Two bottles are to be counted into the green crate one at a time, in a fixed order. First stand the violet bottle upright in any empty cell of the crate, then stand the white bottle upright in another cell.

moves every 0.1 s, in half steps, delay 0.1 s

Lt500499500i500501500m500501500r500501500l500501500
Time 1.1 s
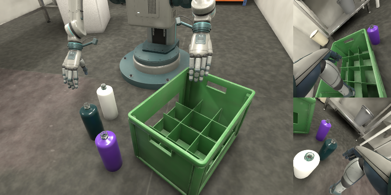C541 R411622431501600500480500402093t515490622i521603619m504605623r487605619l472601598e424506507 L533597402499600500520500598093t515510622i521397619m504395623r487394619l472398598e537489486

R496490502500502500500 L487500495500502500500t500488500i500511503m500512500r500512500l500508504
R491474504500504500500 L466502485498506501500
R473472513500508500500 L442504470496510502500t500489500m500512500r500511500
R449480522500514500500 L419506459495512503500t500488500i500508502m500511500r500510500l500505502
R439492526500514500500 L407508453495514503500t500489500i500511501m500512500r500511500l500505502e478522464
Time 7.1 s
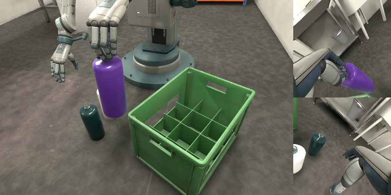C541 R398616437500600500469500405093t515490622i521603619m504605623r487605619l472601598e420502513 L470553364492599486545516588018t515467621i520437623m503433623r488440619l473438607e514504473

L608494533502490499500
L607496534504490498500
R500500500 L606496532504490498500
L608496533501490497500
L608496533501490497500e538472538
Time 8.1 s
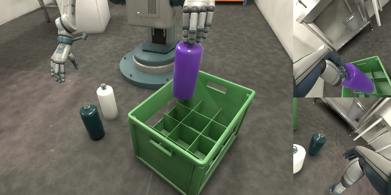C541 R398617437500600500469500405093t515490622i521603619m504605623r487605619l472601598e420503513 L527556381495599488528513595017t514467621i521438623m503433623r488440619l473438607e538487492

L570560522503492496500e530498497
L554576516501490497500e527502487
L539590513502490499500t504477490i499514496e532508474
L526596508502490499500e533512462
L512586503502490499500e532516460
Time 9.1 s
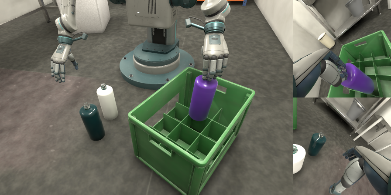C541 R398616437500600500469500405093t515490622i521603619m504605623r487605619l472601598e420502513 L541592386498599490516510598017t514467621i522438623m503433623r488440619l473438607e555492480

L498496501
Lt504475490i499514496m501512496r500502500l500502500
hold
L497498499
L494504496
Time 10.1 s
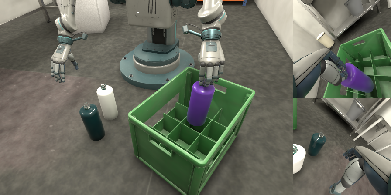C541 R398617437500600500469500405093t515490622i521603619m504605623r487605619l472601598e420502513 L538597384498599490516510598015t515466622i522441622m503433623r488442619l473440607e556494476

L497532499
L500538500
L501546502
L501552502
L500558500
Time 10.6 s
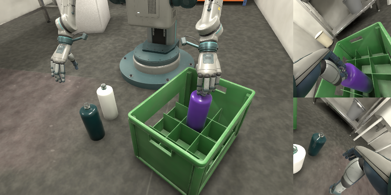C541 R398616437500600500469500405093t515490622i521603619m504605623r487605619l472601598e420502513 L538608384498599490516510598015t515466622i522441622m503433623r488442619l473440607e562500469

L500560500
L499558503
L498548501500500500500
L500540500
L500530500
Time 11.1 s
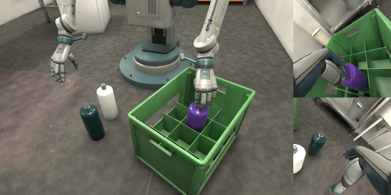C541 R398617437500600500469500405093t515490622i521603619m504605623r487605619l472601598e420502513 L538625384499600490516510598015t515466622i522441622m503433623r488442619l473440607e571513459

L501520502t502477490i498511497e515522491
L500508500t501489496i499505499m501506498
L501502502t500501500i500499500m500499500
L501500502t500502500i501498500m500497500r500497500l500497500
Lt500504500i500496501m500495500r500495500l500495500
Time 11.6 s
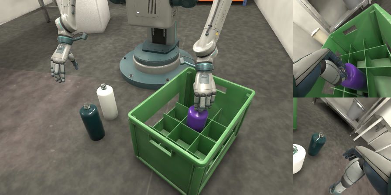C541 R398616437500600500469500405093t515490622i521603619m504605623r487605619l472601598e420502513 L538627384498599490516510598017t515468622i522440622m503432623r488442619l473440607e573515458

Lt500511500i500487501m500491500r500490500l499488500
Lt500517500i500481500m500489500r500485500l499484500
Lt500512500i499482499m501495500l500486499
Lt500506500i499493499m501499499r500490500
Li499500499
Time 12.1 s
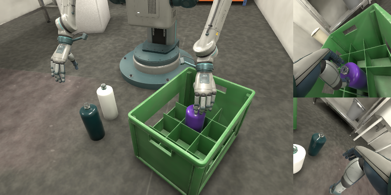C541 R398616437500600500469500405093t515490622i521603619m504605623r487605619l472601598e420502513 L538627384498599490516510598048t515483622i522420623m504421623r488426619l472423607e573515458

Lt500499500i500503500
Ll500499500
hold
L500484500500504500500
L500462500502508499500
L497432499502512499500
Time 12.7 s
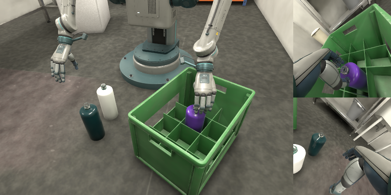C541 R398617437500600500469500405093t515490622i521603619m504605623r487605619l472601598e420502513 L538626384498599490517510598045t515482622i521422623m504422623r488422619l473420607e573514459

L490408502502518499500
L471406514502520499500
L446418526504522498500
L425442533504522498500
L411462540502520499500
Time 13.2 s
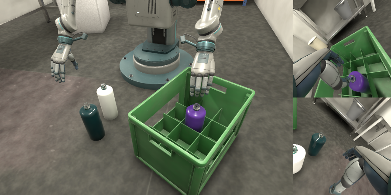C541 R398616437500600500469500405093t515490622i521603619m504605623r487605619l472601598e420502513 L531605387498600492533508594045t515482622i521422623m504422623r488422619l473420607e563499471

L403480543502520499500
L400490545502522499500
L400498545504522498500
L401500544504522498500
L400502545502522499500
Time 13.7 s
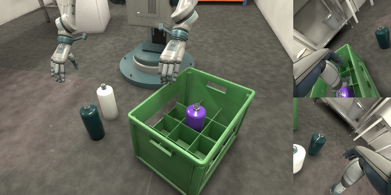C541 R398616437500600500469500405093t515490622i521603619m504605623r487605619l472601598e420502513 L503599400499600495553505585045t515482622i521422623m504422623r488422619l473420607e547493476

L400504545503522501500
L400506545503522501500
L400506545502522499500
L401508544502520499500
L401512544502520499500
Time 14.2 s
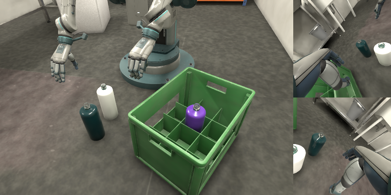C541 R398616437500600500469500405093t515490622i521603619m504605623r487605619l472601598e420502513 L479600411499600497568503573045t515482622i521422623m504422623r488422619l473420607e536494477

L403516543502522499500
L401520544503522501500
L405528543503520501500
L408536544502522499500
L415550540502520499500
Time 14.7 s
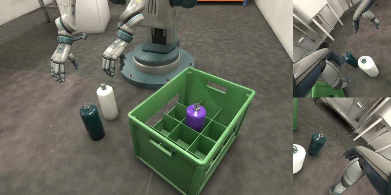C541 R398616437500600500469500405093t515490622i521603619m504605623r487605619l472601598e420502513 L450607424500600499582501557045t515482622i521422623m504422623r488422619l473420607e517500476

L426564535502514499500
L449566524
L474554510501502502500
L492532502
L500512500
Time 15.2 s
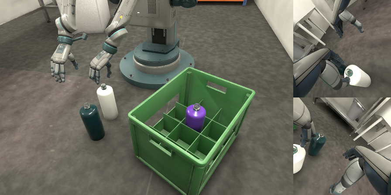C541 R398616437500600500469500405093t515490622i521603619m504605623r487605619l472601598e420502513 L436621431500600501587499550045t515482622i521422623m504422623r488422619l473420607e508511470

L500502500498500501500
hold
Lt500498500i500502500m500502500r500502500l500502500
L503508501t500496499m500501500r500503500l500503501
L503522501t500499500i500501500r500501500l499500500
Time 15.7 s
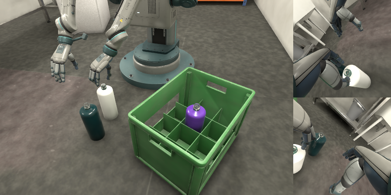C541 R398616437500600500469500405093t515490622i521603619m504605623r487605619l472601598e420502513 L435622431500600500587500550045t515482622i521423623m504423623r488423619l473421607e508511470

L503530501t500494499i500504500m500501500r500502500l500502500
L502532499t500501500i500502500
L502528499t500490501i500512500m500511501r500511500l500512501
L500524500t500490501i500512500r500511500
L500516500i500508500m500512500r500511500e502514486
